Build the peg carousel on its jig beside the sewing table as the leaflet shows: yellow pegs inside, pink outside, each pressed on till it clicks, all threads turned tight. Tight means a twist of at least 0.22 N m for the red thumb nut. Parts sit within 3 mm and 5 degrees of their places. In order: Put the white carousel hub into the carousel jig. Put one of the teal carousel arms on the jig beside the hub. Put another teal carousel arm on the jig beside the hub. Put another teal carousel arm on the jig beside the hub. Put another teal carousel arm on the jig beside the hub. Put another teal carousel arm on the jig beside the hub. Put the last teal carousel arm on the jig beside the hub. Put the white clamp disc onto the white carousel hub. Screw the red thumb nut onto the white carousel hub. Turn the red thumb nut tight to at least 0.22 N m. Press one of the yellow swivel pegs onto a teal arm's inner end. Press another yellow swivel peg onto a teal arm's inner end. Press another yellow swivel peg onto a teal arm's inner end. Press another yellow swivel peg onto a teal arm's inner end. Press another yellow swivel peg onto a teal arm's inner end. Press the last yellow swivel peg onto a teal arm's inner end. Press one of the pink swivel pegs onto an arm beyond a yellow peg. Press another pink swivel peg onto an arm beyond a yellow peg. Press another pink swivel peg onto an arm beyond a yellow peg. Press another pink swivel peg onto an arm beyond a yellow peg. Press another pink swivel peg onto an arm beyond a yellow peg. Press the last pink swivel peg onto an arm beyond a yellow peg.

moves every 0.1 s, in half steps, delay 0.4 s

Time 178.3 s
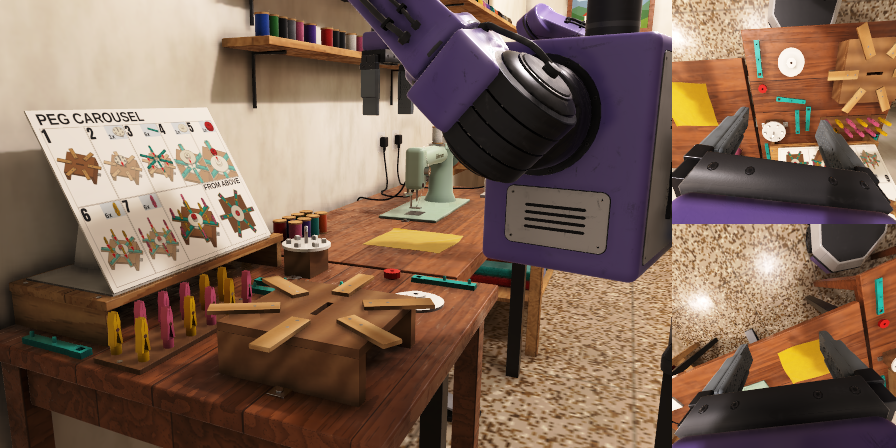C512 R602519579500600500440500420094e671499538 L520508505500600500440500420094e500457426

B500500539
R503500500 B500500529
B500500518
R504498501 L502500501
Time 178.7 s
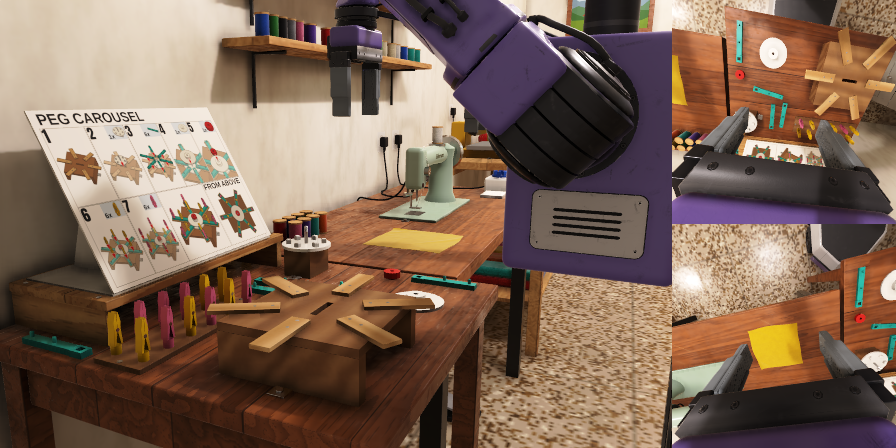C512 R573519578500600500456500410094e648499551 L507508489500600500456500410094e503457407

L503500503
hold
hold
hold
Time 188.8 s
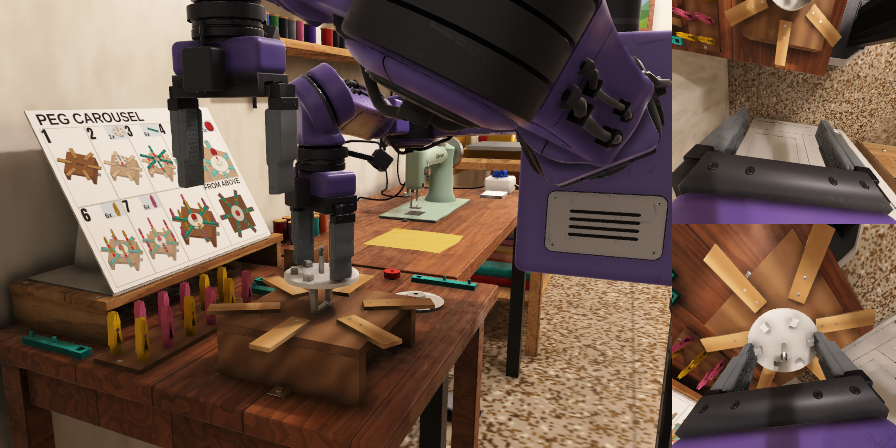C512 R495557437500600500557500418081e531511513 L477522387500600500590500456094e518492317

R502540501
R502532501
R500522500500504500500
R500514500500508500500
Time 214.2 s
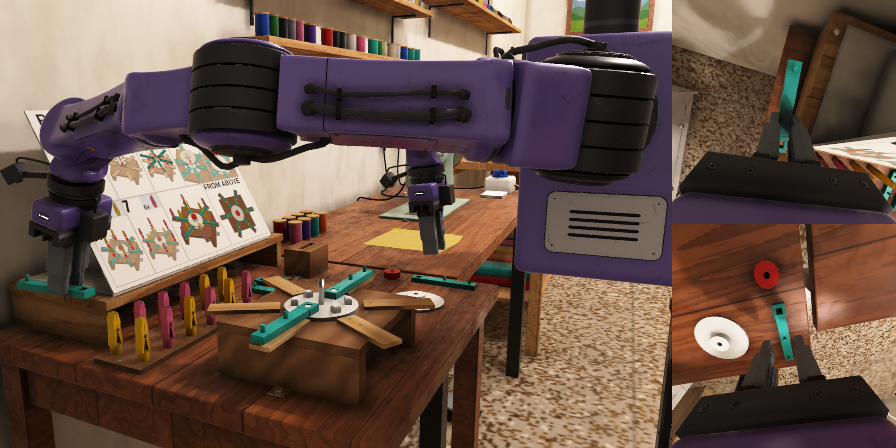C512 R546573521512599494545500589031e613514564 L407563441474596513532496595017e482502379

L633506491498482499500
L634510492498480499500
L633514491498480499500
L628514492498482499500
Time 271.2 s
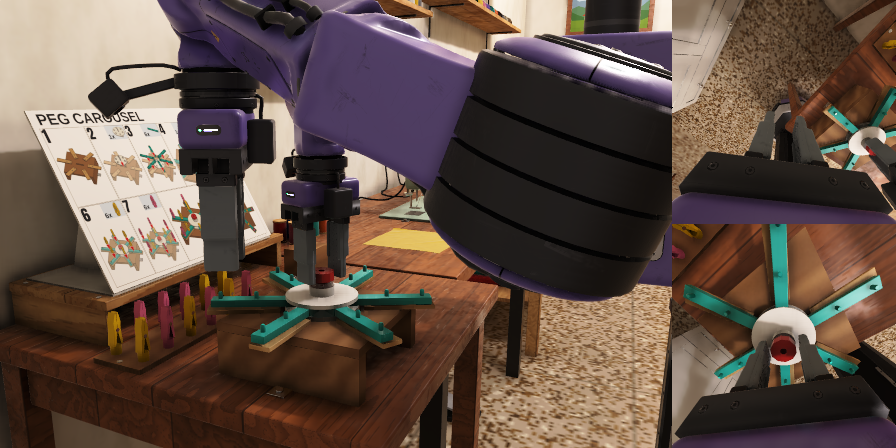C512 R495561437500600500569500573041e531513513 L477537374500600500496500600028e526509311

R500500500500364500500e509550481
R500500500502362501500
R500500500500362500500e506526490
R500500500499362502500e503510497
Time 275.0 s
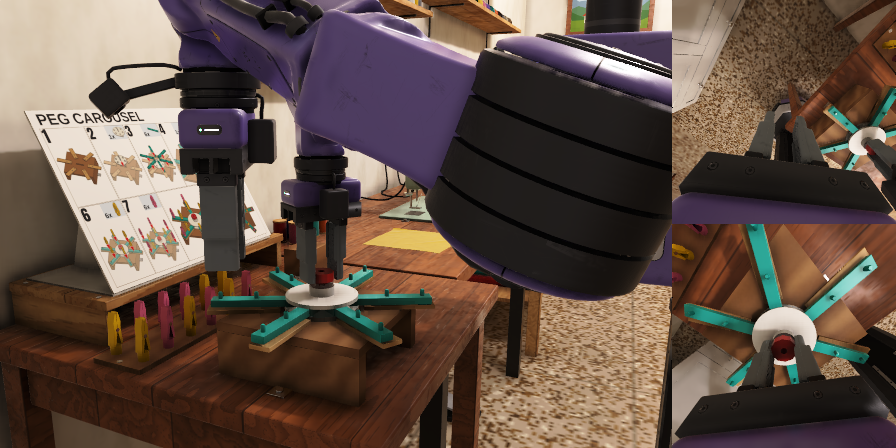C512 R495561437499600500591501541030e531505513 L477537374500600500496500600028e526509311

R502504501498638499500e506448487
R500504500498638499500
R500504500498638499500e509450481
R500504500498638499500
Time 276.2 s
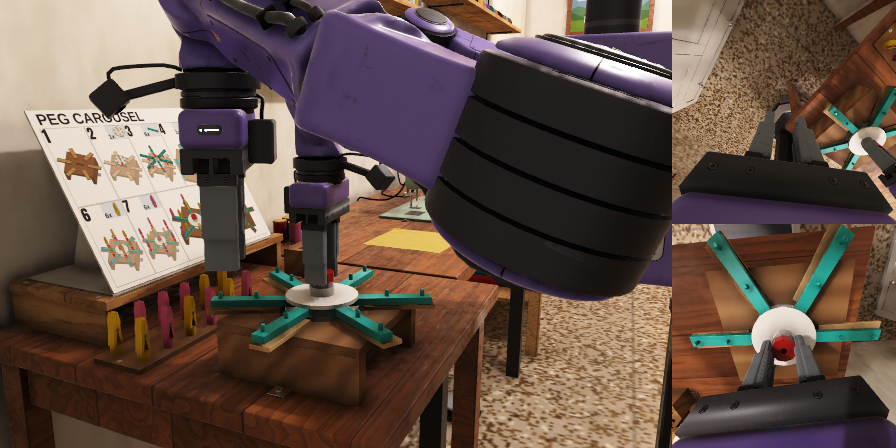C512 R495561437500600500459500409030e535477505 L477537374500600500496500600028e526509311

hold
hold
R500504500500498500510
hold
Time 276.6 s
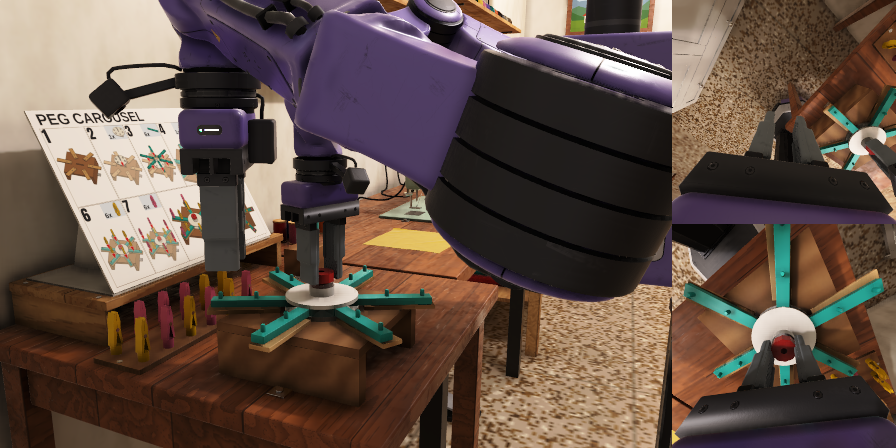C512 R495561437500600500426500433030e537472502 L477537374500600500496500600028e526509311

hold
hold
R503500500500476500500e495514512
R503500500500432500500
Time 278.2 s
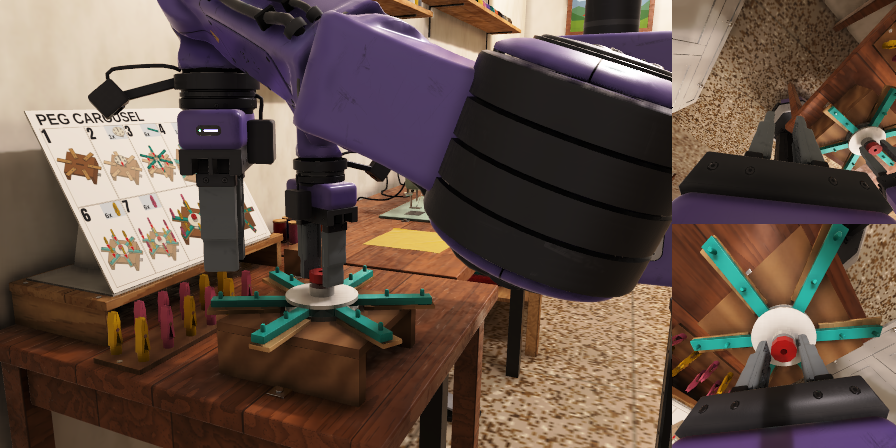C512 R495561437500600500562500422040e532490511 L477537374500600500496500600028e526509311

R500500500499364502500
R502500501499364502500e499554502
R502500501500364500500e500554500 Le500496500
R500500500502362501500
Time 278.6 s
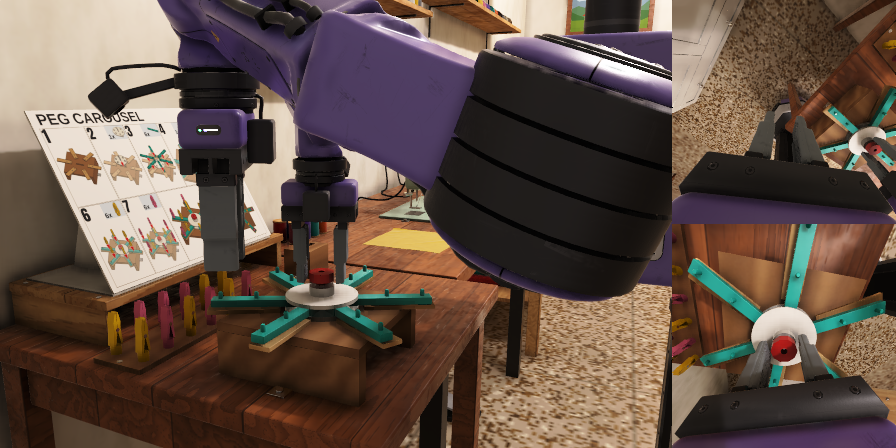C512 R495561437500600500600500501040e531499513 L477537374500600500496500600028e526509311

R500500500502362501500e502552494
R500502500499362502500
R500500500500364500500e505554491
R500500500500364500500
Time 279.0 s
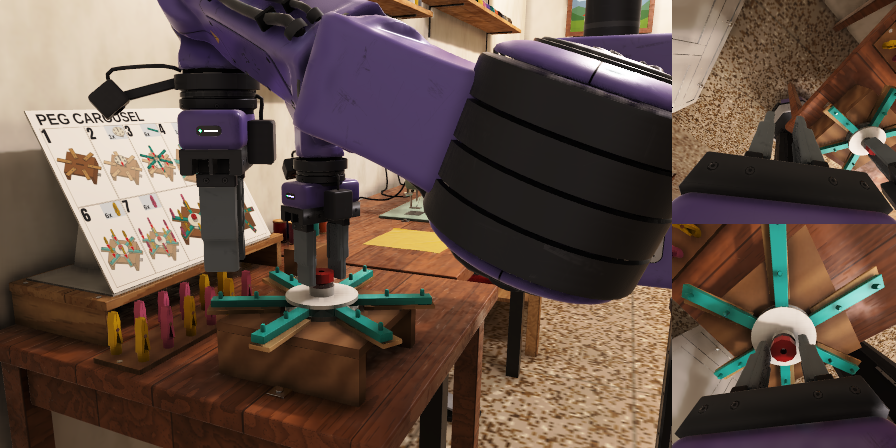C512 R495561437500600499569500573040e531508514 L477537374500600500496500600028e526509311

R500500500500364500500e508552488
R500500500499362502500
R500500500499362502500e509552484
R500500500500362500500
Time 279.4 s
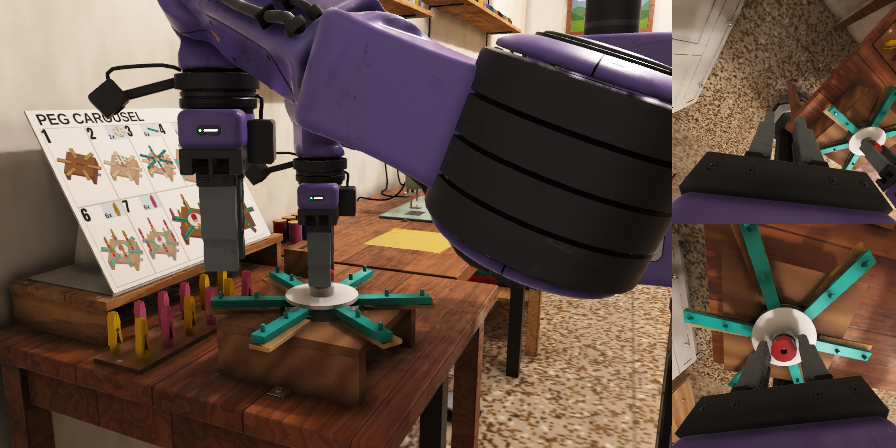C512 R495561437500600500495500600040e532517513 L477537374500600500496500600028e526509311

R502500501500362500500e511550478
R500500500500362500500
R501500498500388500500
R500500500500430500500
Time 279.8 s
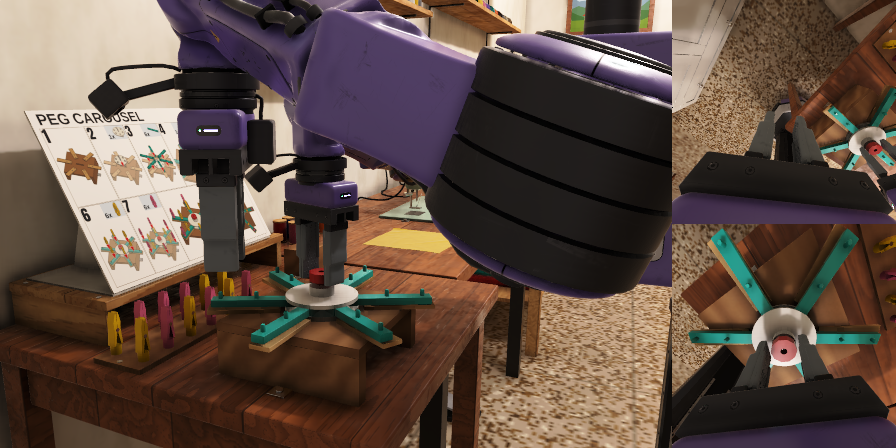C512 R495561437500600499424501565040e533525510 L477537374500600500496500600028e526509311

hold
hold
hold
hold
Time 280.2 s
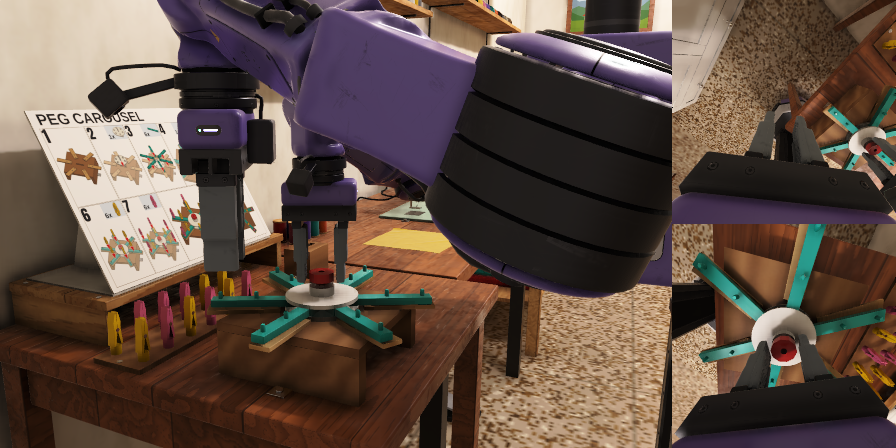C512 R495561437501600500400501497040e534532507 L477537374500600500496500600028e526509311

R500500500502502501460
hold
R500500500500500500500
hold
R500500500499506502500
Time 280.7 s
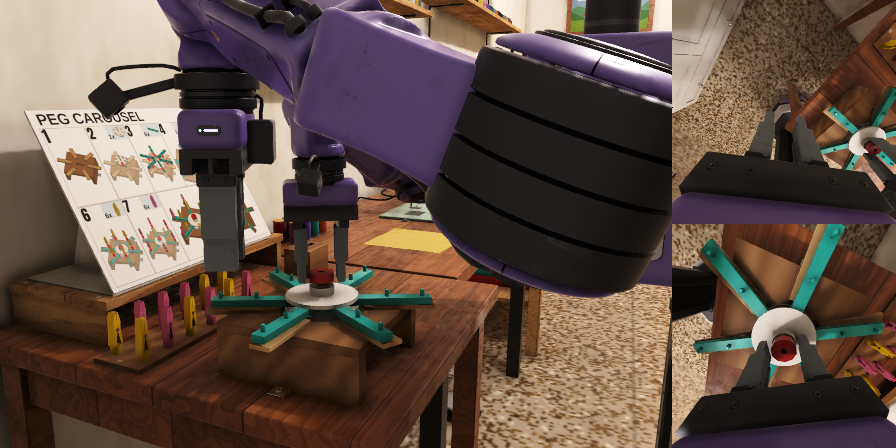C512 R495561437501600500401501489040e535533506 L477537374500600500496500600028e526509311

R500500500499544502500e499494507
R500502500500588500500
R500502500500620500500e491466519
R500504500500634500500
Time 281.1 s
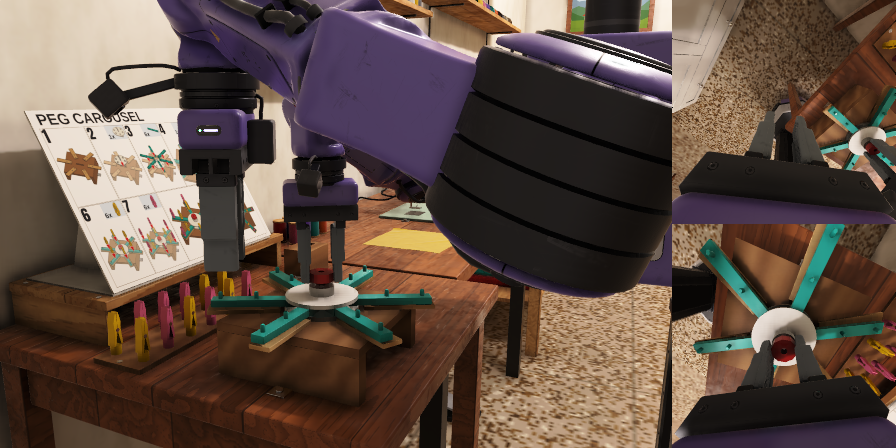C512 R495561437501600500401501490031e535533506 L477537374500600500496500600028e526509311

R502504501500636500500e491460519
R502504501500638500500
R500504503501638498500e493454515
R500504503501638498500e494454513
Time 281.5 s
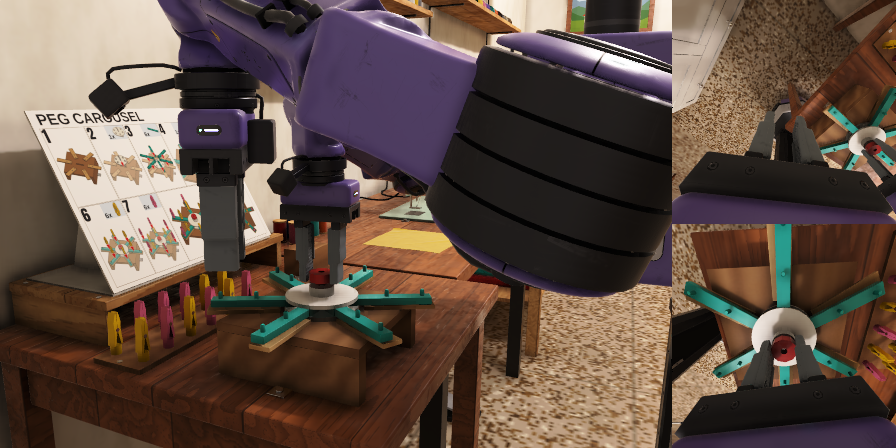C512 R495561437500600499408501539031e534530508 L477537374500600500496500600028e526509311

R500504503501638498500
R500504503500638500500e495454509
R499504502500638500500
R500504503500636500500e498456506
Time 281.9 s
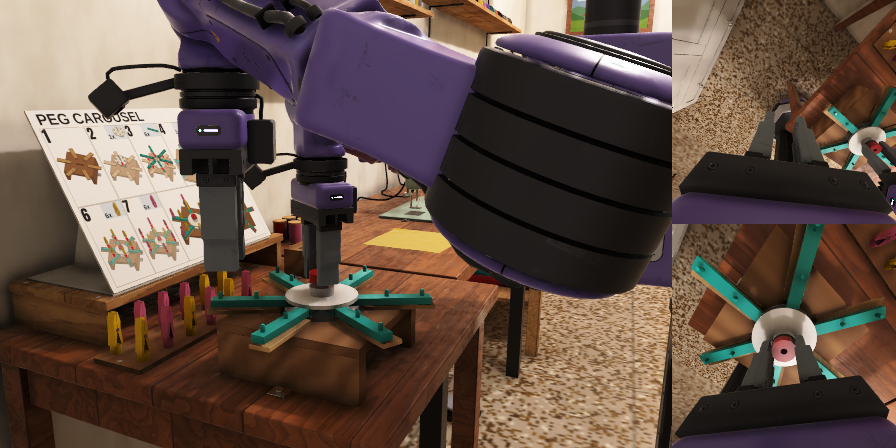C512 R495561437500600499464501593031e532522511 L477537374500600500496500600028e526509311

R500504503500636500500
R500504503500638500500e497454503
R500504503500638500500
R500504503500638500500e501450498
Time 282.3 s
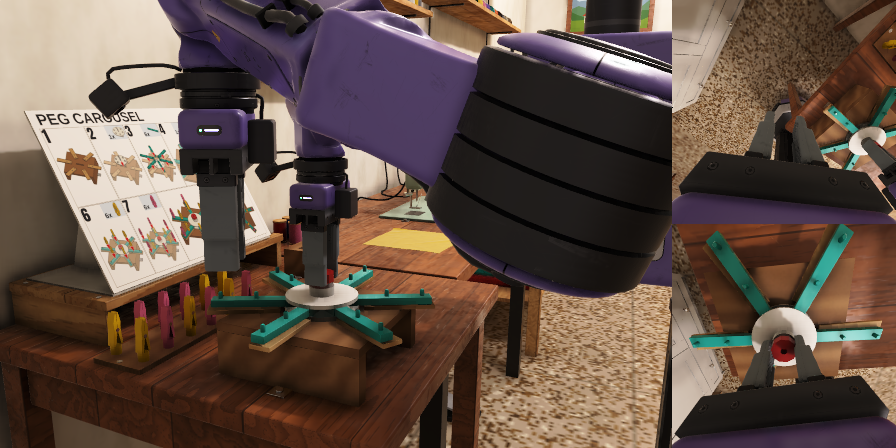C512 R495561437500600500543501590030e531514513 L477537374500600500496500600028e526509311

R502504501498638499500e501454496
R502504501498638499500
R502504501500638500500e504452493
R502504501500638500500
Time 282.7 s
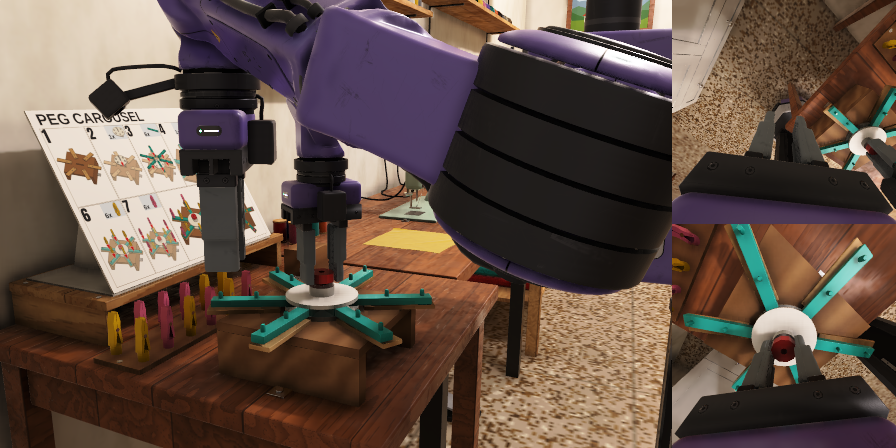C512 R495561437500600500595500532030e531505514 L477537374500600500496500600028e526508311

R502504501500636500500e506450487
R502504501498636499500
R502504501498636499500e509448481
R502504501498638499500e510448479
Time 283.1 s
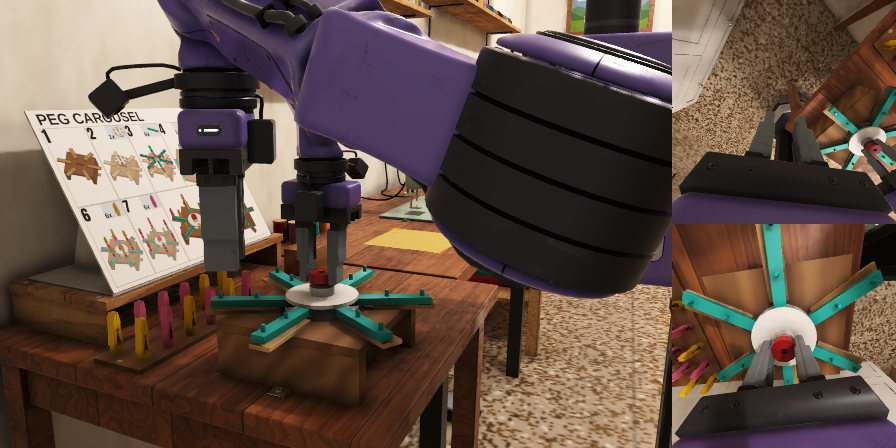C512 R495561437500600500588500453030e532496513 L477537374500600500496500600028e526509311

R503504500500638497500
R503504500500638497500e512450471
R501504498500638497500
R501504498498630499500e513456469
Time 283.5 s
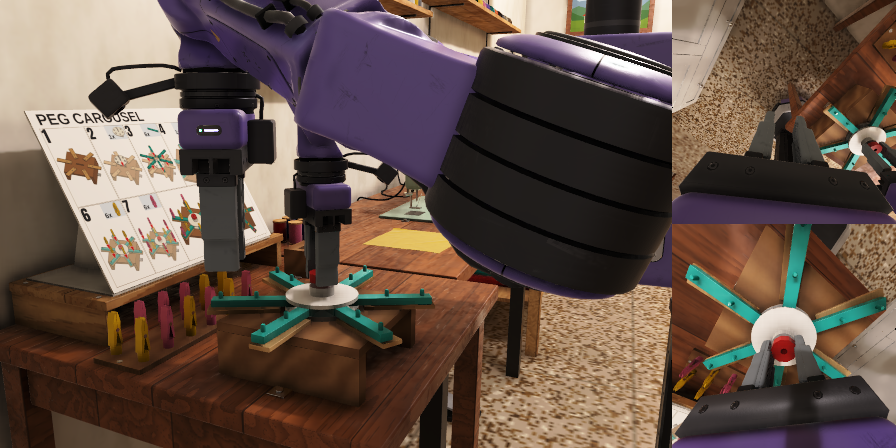C512 R495561437500600500528500404030e533487510 L477537374500600500496500600028e526509311

R501504498500592500500
R501504498500550500500
hold
hold
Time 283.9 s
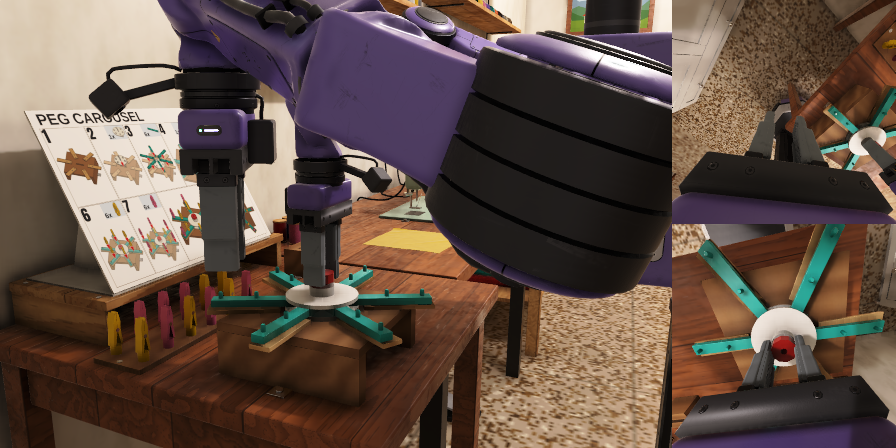C512 R495561437500600500450500414030e535478505 L477537374500600500496500600028e526509311

hold
hold
R501504498500498500511
hold
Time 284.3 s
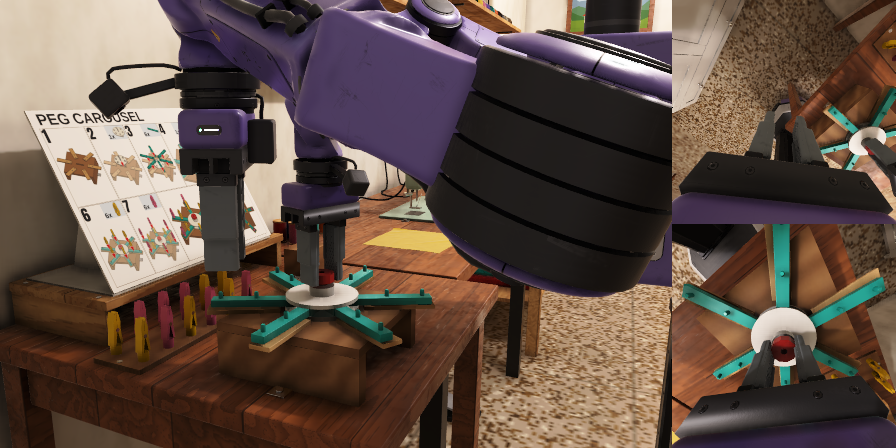C512 R495561437500600500425500434030e537473502 L477537374500600500496500600028e526509311

hold
hold
R502498501500476500500
R502500501500432500500e490528521
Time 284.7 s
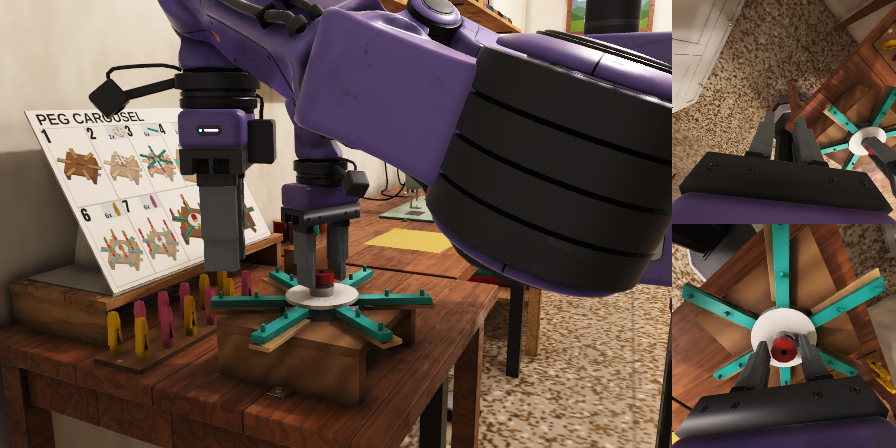C512 R495562437500600500425500434041e537473502 L477537374500600500496500600028e526509311

R500500500500394500500
R500500500500372500500e482556532
R499500502500366500500
R499500502500364500500e485560529
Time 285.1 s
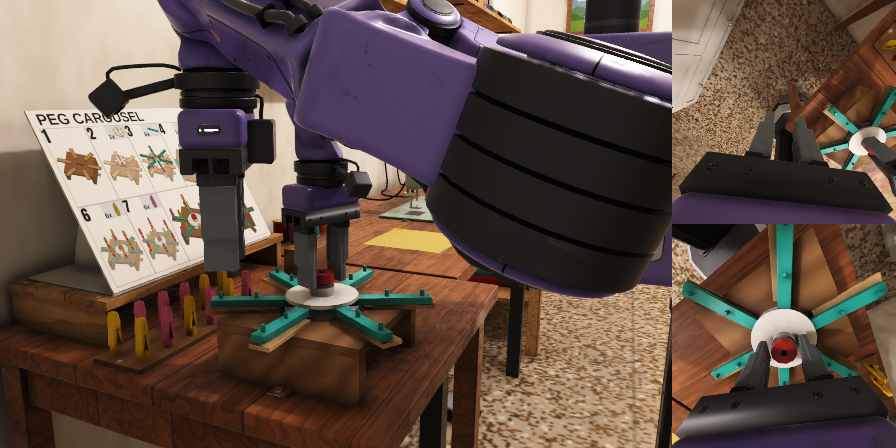C512 R496562437500600500430500428041e537473502 L477537374500600500496500600028e526509311

R500500500500362500500
R500500500500362500500e489560522
R500500500500362500500
R500500500500364500500e493556515
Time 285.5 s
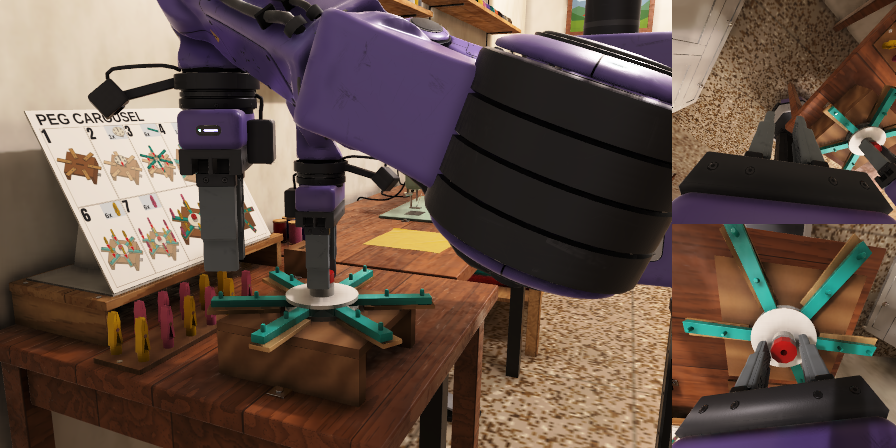C512 R496562437500600500496500400041e534481507 L477537374500600500496500600028e526509311

R500500500500364500500
R500500500500362500500e495556509
R500500500500362500500
R500500500499362502500e496558505
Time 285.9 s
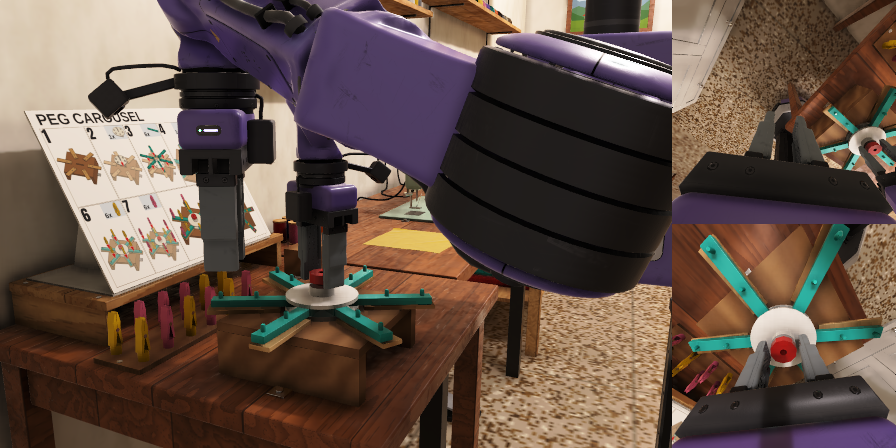C512 R495562437500600500570500428041e532491511 L477537374500600500496500600028e526509311

R500500500499364502500
R502500501499364502500e500556503
R502502501502364501500
R500500500502362501500e503556497
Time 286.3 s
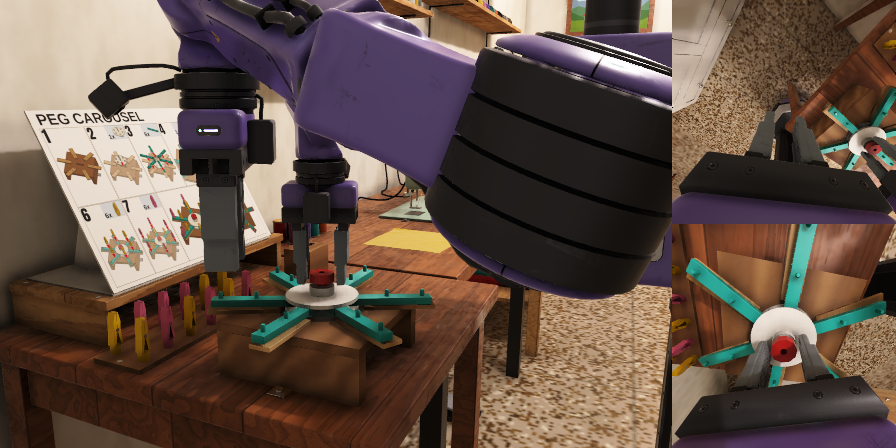C512 R495562437501600500600499491041e531500513 L477537374500600500496500600028e526509311

R500500500500362500500
R500500500500362500500e504554493
R500500500499364502500
R500500500499364502500e506552490
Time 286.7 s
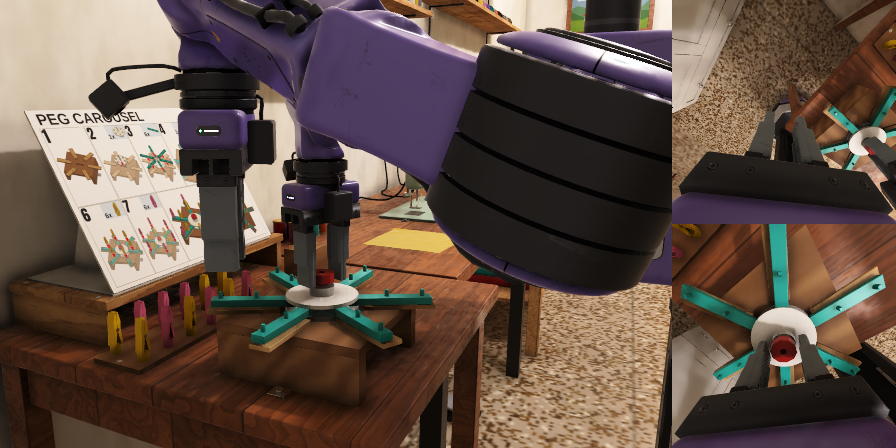C512 R496562437500600500569500573041e531509514 L477537374500600500496500600028e526508311

R500500500499364502500
R501500498500362500500e509550487
R500500500500362500500
R500500500500362500500e510550479
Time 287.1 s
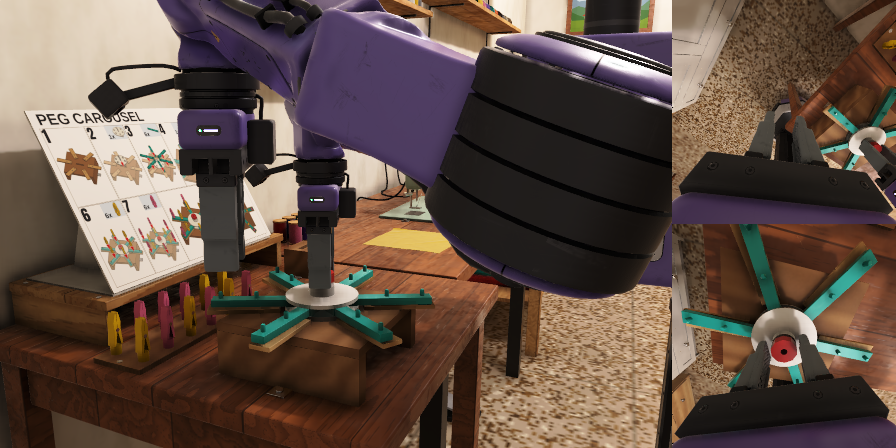C512 R495561437500600499495501600041e532517512 L477537374500600500496500600028e526509311

R500500500500364500500
R502500501499364502500e512550476
R502500501500388503500
R502500501502430501500
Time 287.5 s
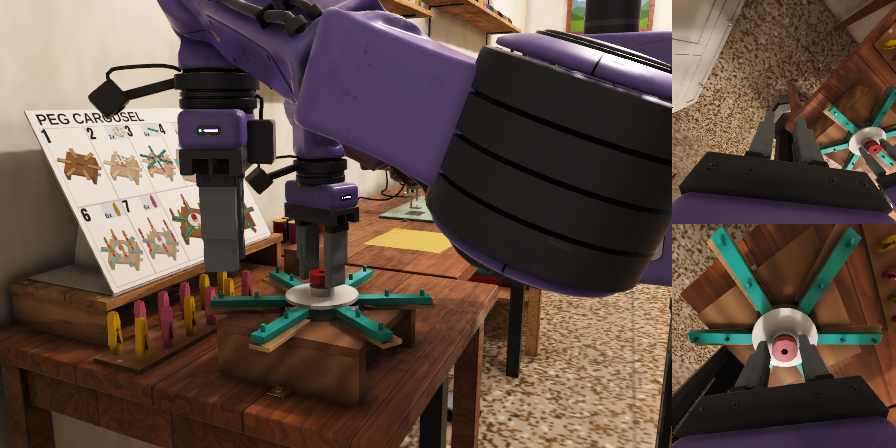C512 R495561437501600499424501565041e533525510 L477537374500600500496500600028e526509311

R500500500502468501500
hold
hold
hold
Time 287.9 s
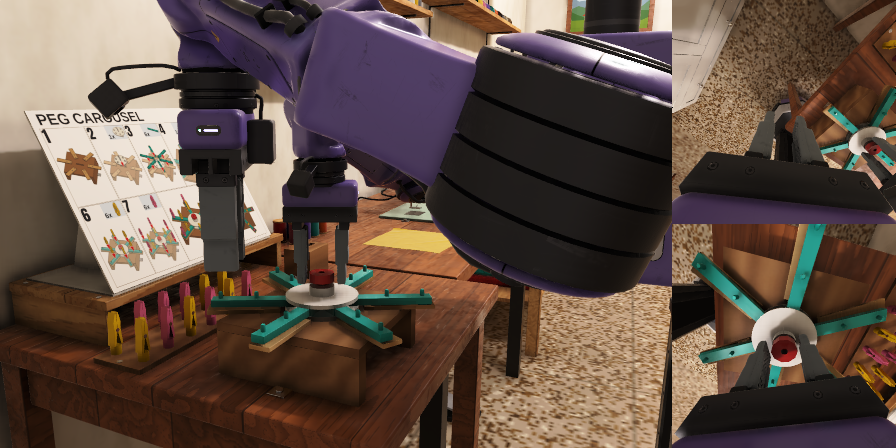C512 R496561437500600499400500498041e535533507 L477537374500600500496500600028e526508311

R500500500500500500460
hold
hold
hold
R500500500500508500500
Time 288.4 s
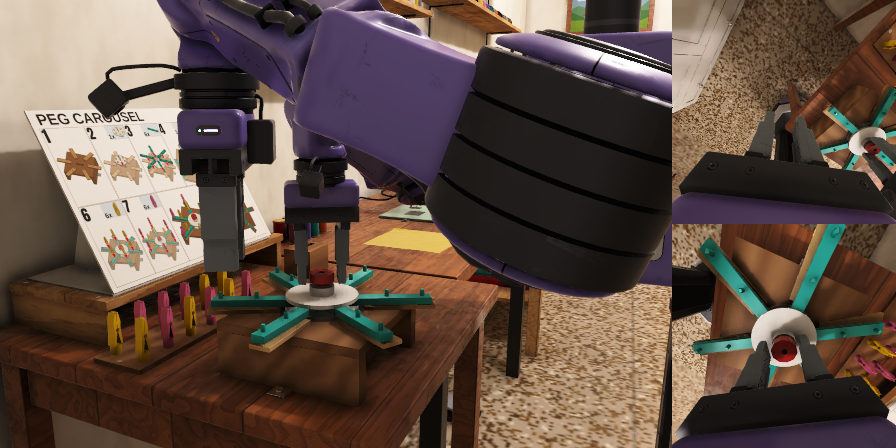C512 R495561437500600500401500489041e535534506 L477537374500600500496500600028e526508311

R500502500500546500500e498492506
R500502500500588500500
R500504500500620500500e491466519
R500504500500634500500
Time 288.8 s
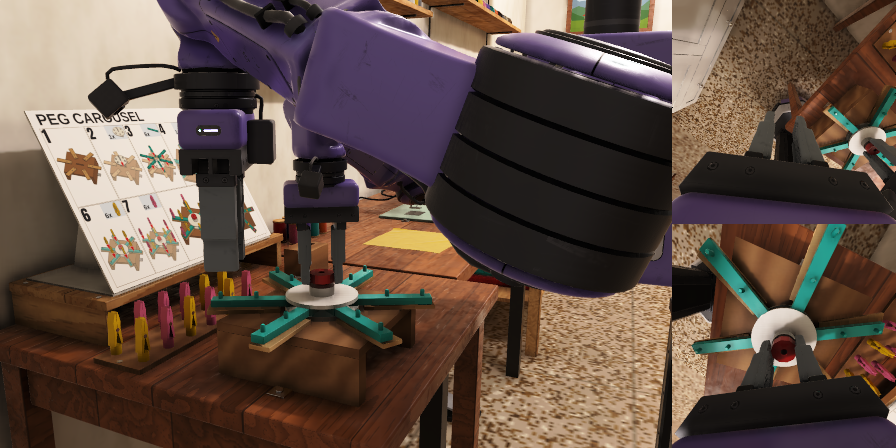C512 R495561437500600500401500489032e535534506 L477537374500600500496500600028e526508311

R500504500500638500500e492458522
R499504502500638500500
R499504502500638500500e493458515
R500504503500638500500
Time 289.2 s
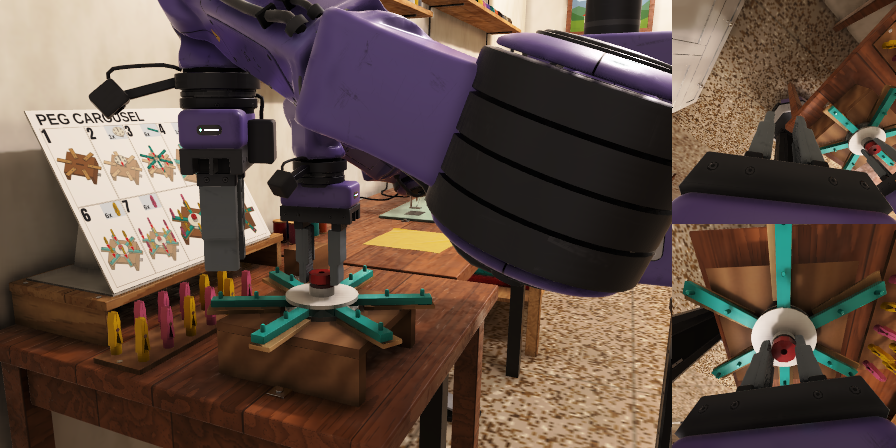C512 R495561437500600500408501538032e534530508 L477537374500600500496500600028e526509311

R500504503500638500500e495458512
R500504503501638498500
R500504503501638498500e496454507
R500504503501638498500
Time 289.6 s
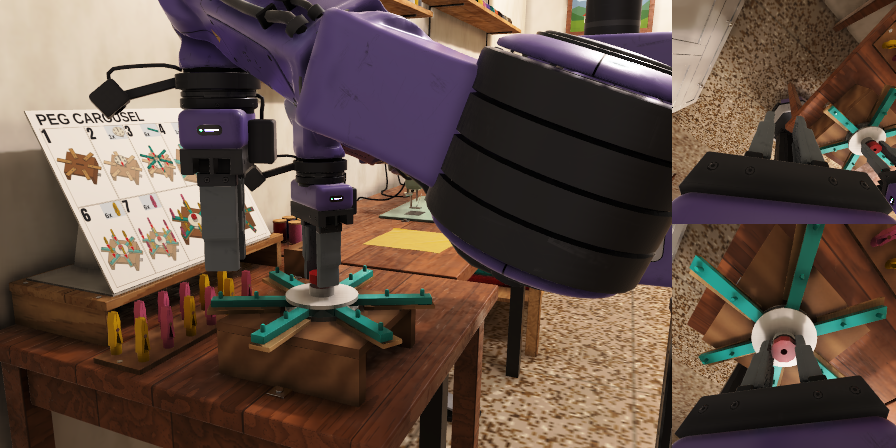C512 R495561437500600499464501593032e532522511 L477537374500600500496500600028e526509311

R502504501500636500500e497456503
R502504501500636500500
R502504501500638500500e499454502 Le498498499
R502504501500638500500
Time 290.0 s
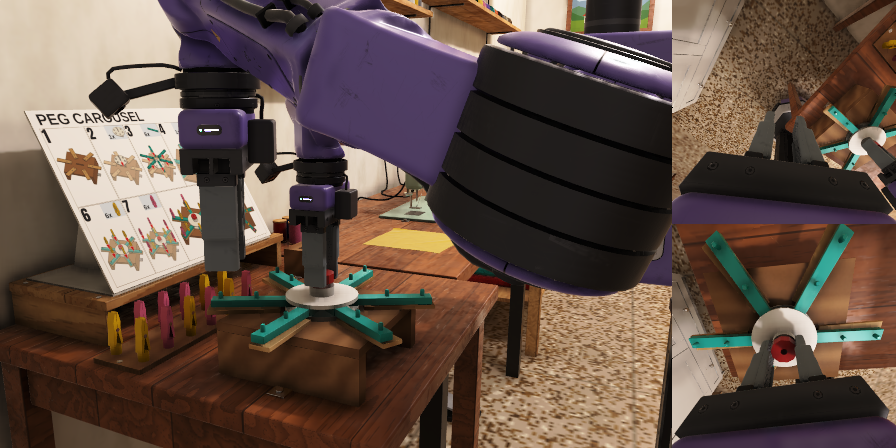C512 R495561437500600500543501590032e531514513 L477537374500600500496500600028e526508311

R502504501498638499500e501450496
R502504501498638499500e502450494
R502504501500638497500
R502504501501638498500e503450487
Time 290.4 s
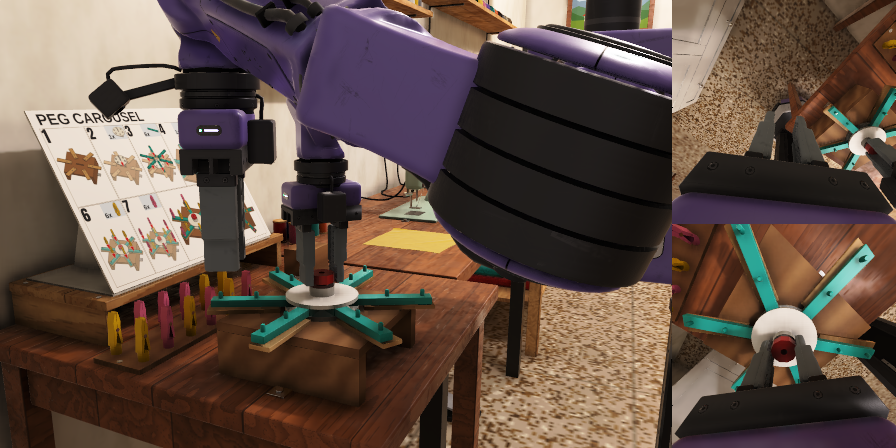C512 R495562437499600500595501532032e531506514 L477537374500600500496500600028e526508311

R502504501501638498500
R502504501501638498500e506452484
R502504501501638498500
R502504501500638500500e510448479
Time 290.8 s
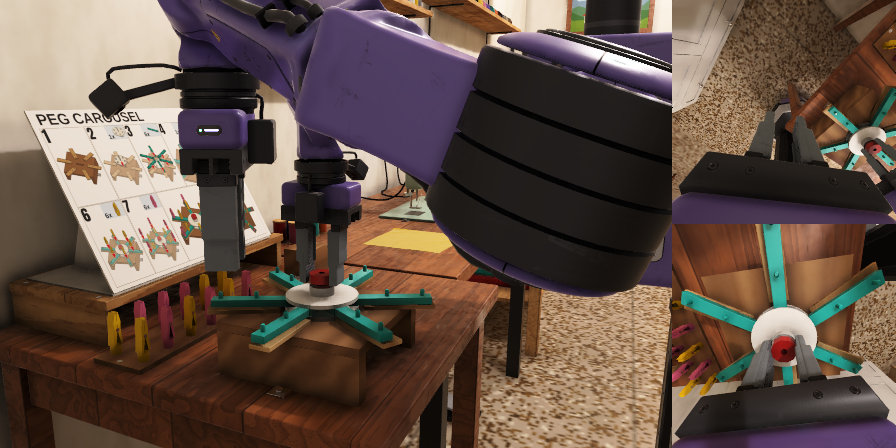C512 R495562437500600500593500463032e532497513 L477537374500600500496500600028e526508311

R500504500500636500500
R500504500500636500500e512450474
R500504500500638500500
R500504500498630499500e515454471
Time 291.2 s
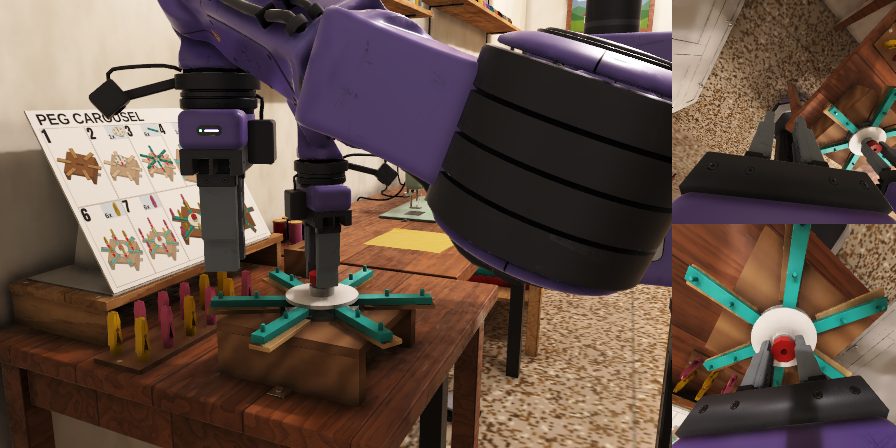C512 R495562437500600500527500404032e533488510 L477537374500600500496500600028e526508311

R500504500500592500500
R500504500500550500500
hold
hold
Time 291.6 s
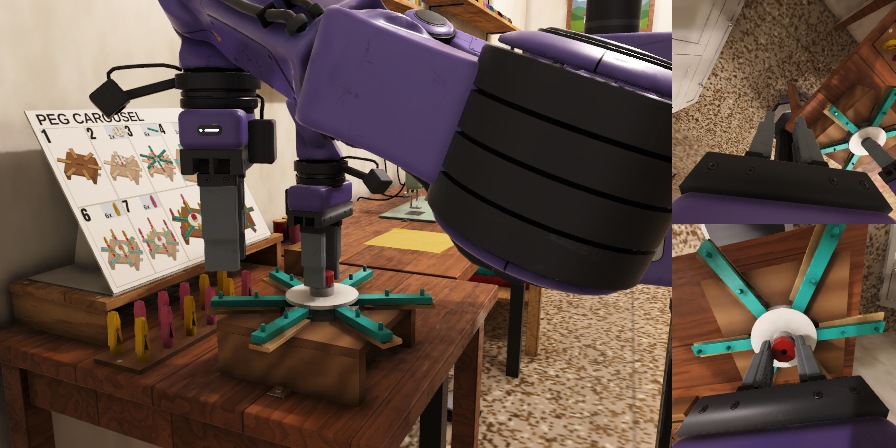C512 R495562437500600500450500414032e535478506 L477537374500600500496500600028e526508311

hold
hold
R500504500500498500510
R500504500500498500509
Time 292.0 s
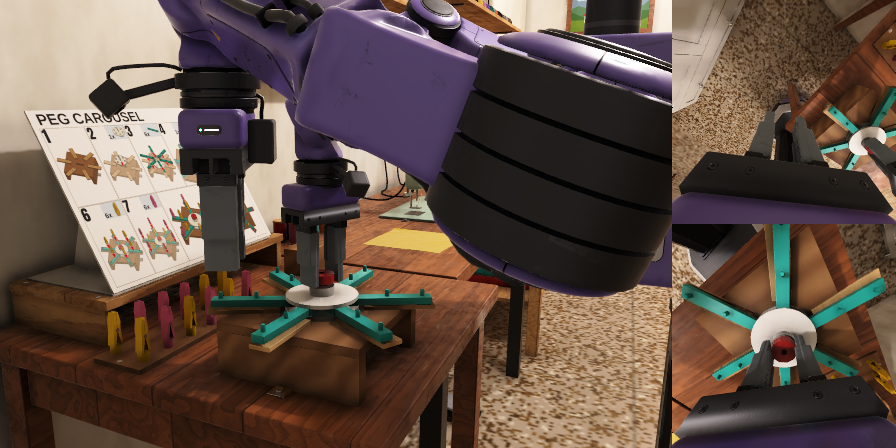C512 R495562437500600500425500434032e537474503 L477537374500600500496500600028e526508311

hold
hold
R502500501500474500500
R502500501500432500500e489530519
R500500500500394500500
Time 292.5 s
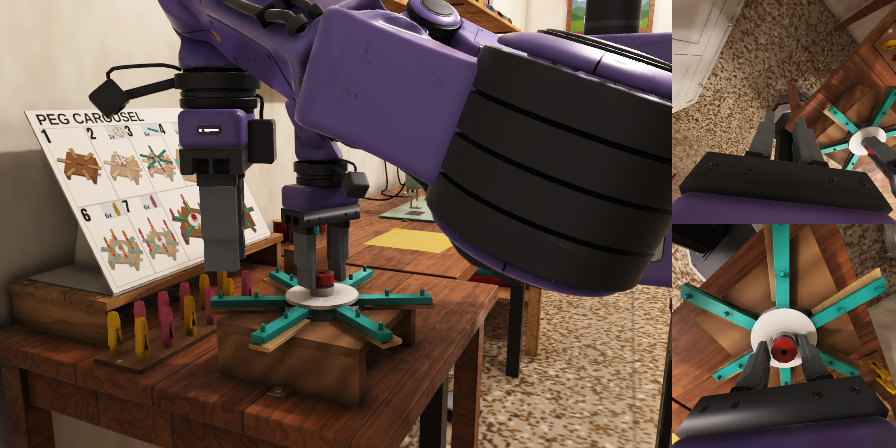C512 R495562437500600500425500434041e536474503 L477537374500600500496500600028e526508311

R500500500500372500500e484552531
R500498500500366500500e485556529
R500498500500364500500
R500500500500364500500e488560524
